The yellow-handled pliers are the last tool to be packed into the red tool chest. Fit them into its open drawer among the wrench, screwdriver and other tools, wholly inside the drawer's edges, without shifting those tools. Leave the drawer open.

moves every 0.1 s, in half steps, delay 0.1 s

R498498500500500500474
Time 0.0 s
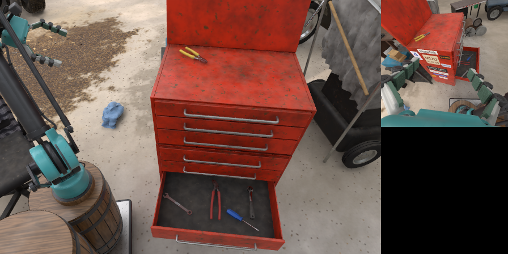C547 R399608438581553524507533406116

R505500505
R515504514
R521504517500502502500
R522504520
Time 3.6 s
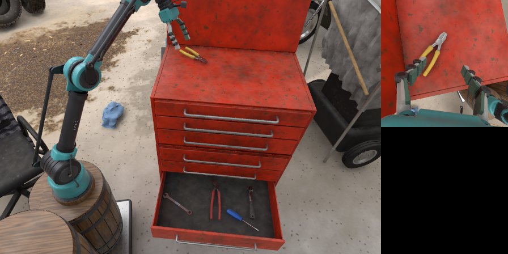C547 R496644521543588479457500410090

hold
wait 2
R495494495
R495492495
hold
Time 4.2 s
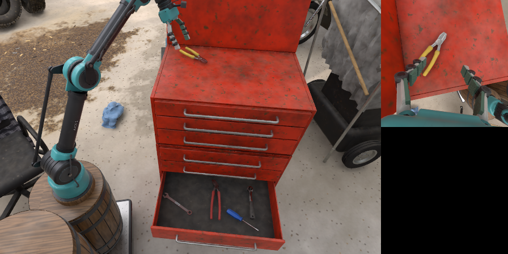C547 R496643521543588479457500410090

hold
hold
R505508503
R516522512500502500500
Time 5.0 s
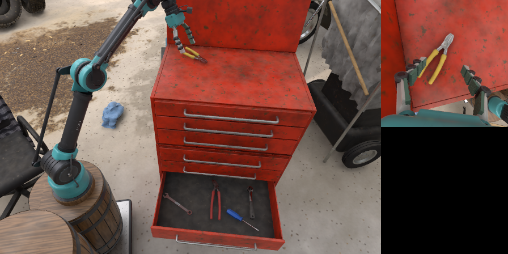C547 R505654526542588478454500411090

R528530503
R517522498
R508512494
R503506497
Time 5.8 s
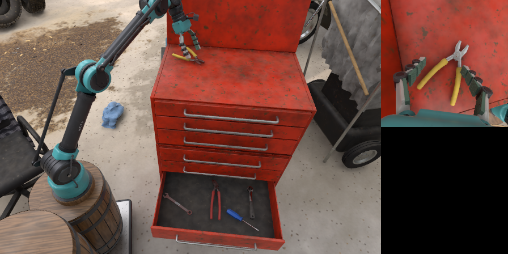C547 R509659526541588477453498412092

hold
R502484500503498497523
R496466499503500497500
R469456491501504496500
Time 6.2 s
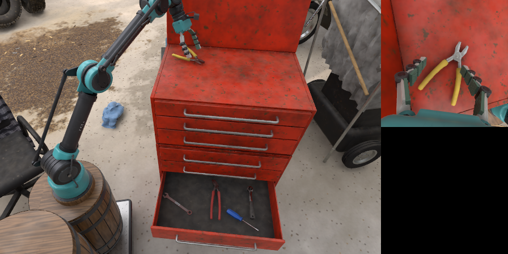C547 R510658526541588477453499412090

R446460485499510496500
R456488485499512496500
R482522489499510498500
R502532492
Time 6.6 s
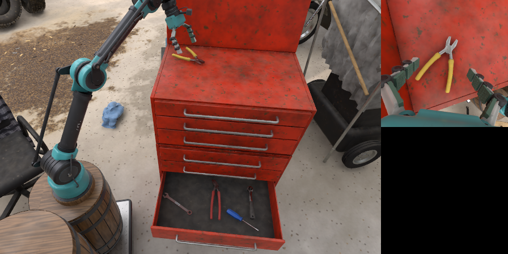C547 R502655524542587473447500416115

R512526493
R510516494
R505508495
hold
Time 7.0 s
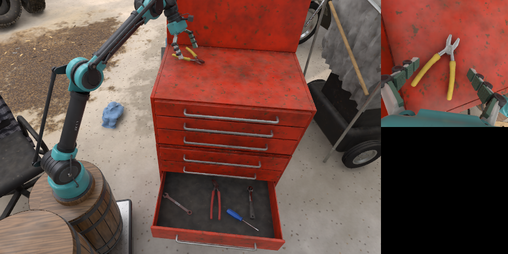C547 R504660523542587473446500416116

R499498498
hold
hold
R499496498500500498460
R499496498500500498460
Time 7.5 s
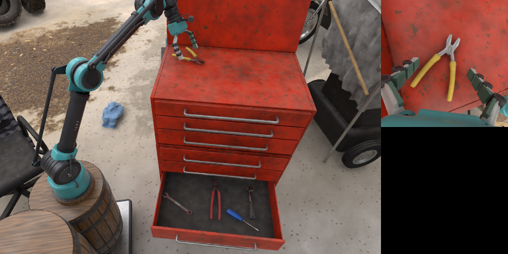C547 R505660523542587473446500416115

R496496499500500500460
hold
R499496498
R499496498500500500460
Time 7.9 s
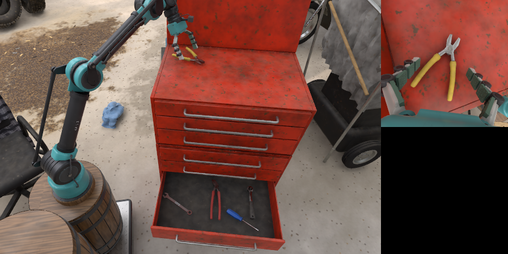C547 R505660523542587473446500416108

R499496498500500500460
R497496497500500500460
R499502496500500500460
R499504496498500501490
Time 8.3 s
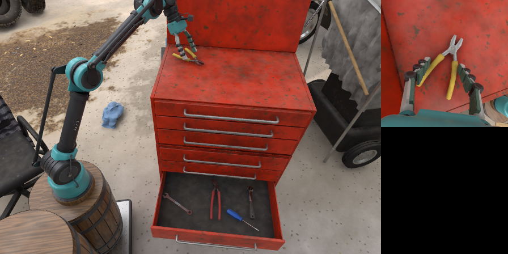C547 R505659524543586475446502416062

R498506493497502503490
R498508491497502503490
R499506494497500503460
R499498498498500501460
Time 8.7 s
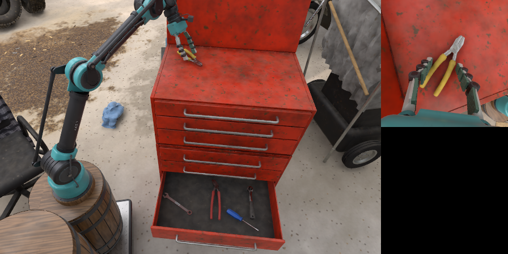C547 R505660523542587474446501416061

R497496497498500500460
R496498499500500500490
R496498499500500502490
R498498500500498502490
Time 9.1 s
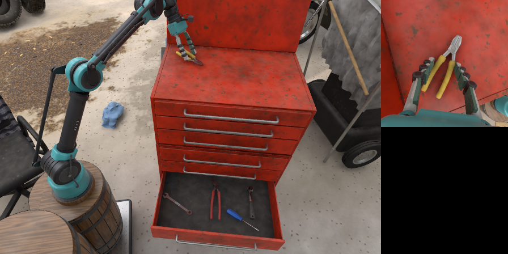C547 R505659523542587473445500416053

R498498500500498500490
R496498499500500500490
hold
hold
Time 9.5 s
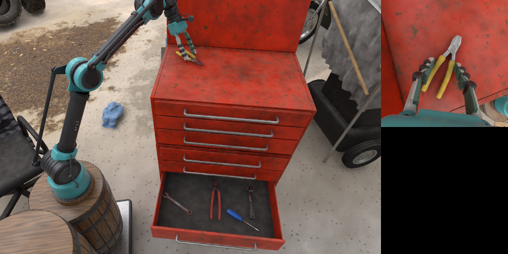C547 R505659523542587473446500416053

hold
R497484489
R498470475
R498460448
R498456423
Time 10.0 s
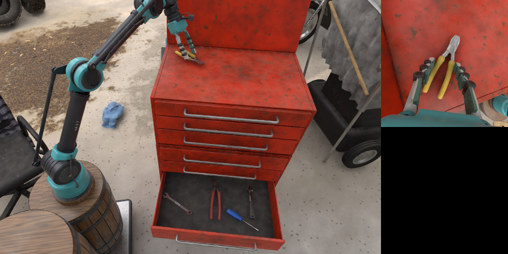C547 R505656519542587473446500416051

R498456407500500498490
R500460399
R499466395
R499470395
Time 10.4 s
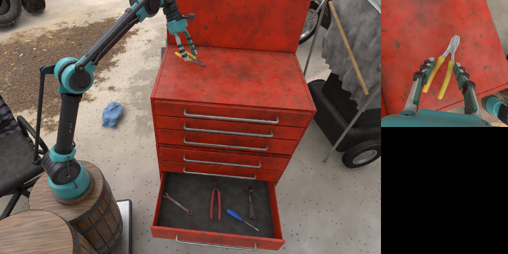C547 R505649502542587473446500416051

R499472395
R499476393
R499480393
R501484393
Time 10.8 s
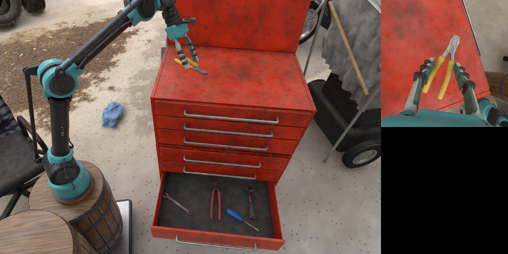C547 R506643476542587473446501416051

R501488391498502500500
R501492391
R501498393500502500500
R501502393500502500500
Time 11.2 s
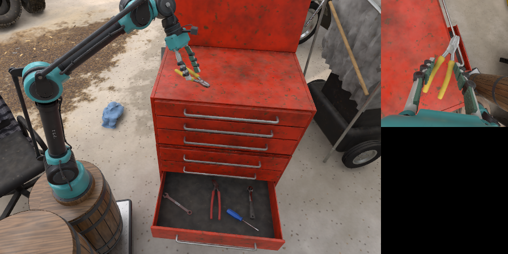C547 R508642452542587473445500416051

R501510393498504500500
R502518396
R504528400500504500500
R505538402500504500500
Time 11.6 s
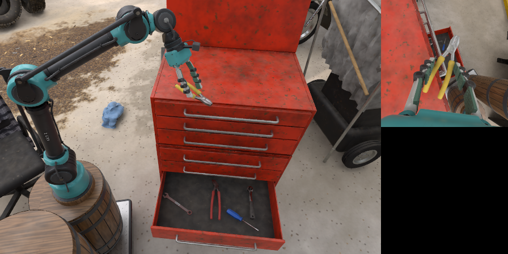C547 R509645432542587472444500417051

R506548409498504500500
R508558416498504500500
R508570424500504502500
R508578432500504502500
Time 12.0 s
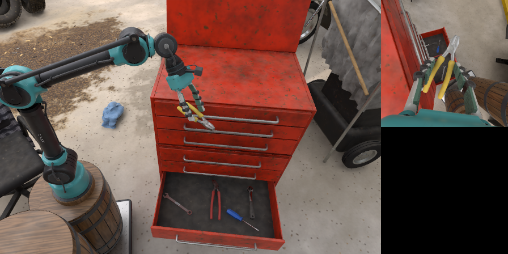C547 R511656412541586471442500419051

R510582443500504500500
R510588451500504500500
R508592459501504502500
R507594463501504502500
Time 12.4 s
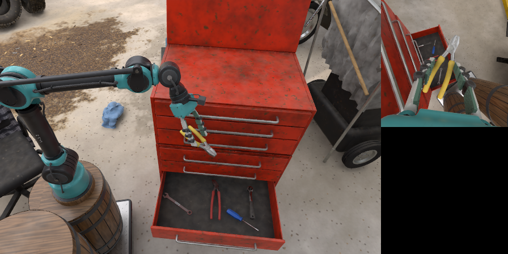C547 R514676399540587470440500420050

R507594469501504502500
R509596473503504505500
R510598478505504505500
R511598480505504505500
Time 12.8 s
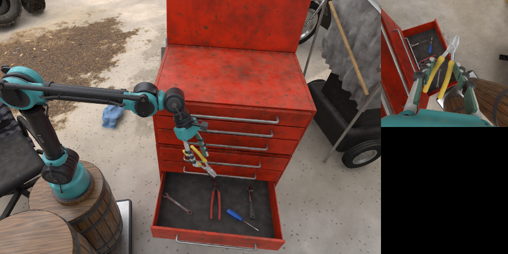C547 R517698392537588470437500422050

R510598484503504505500
R509600490505504505500
R508600492505504505500
R510598492505504505500
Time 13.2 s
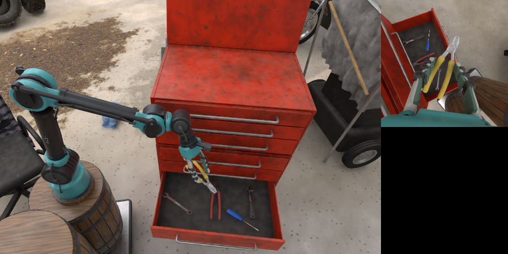C547 R519721388533590472435500424050

R509600496505502505500
R510600500507502506500
R509600504507504506500
R510598509505504505500
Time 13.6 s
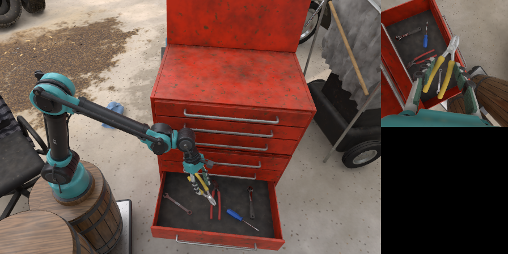C547 R522748388528592475433500426050

R511598515505502505500
R510598519506502508500
R507592520505504505500
R505584522503502503500
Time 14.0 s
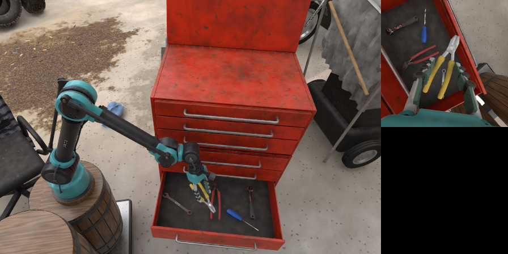C547 R525768391524594477432500427051

R504564517503500503500
R502544511
R499526506
R498512501
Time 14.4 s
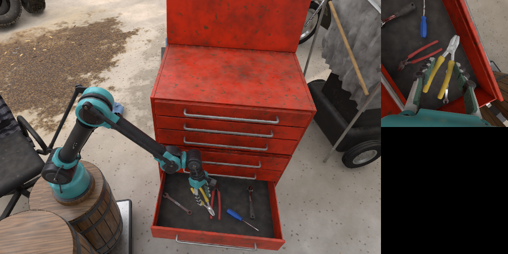C547 R526784394522595479431500428051

R500502500
hold
R498496500
hold
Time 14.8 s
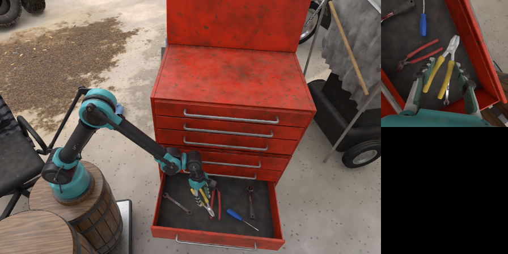C547 R526786395522595479431500428051

hold
hold
R500496500
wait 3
R498508491
R496522483
R494544482
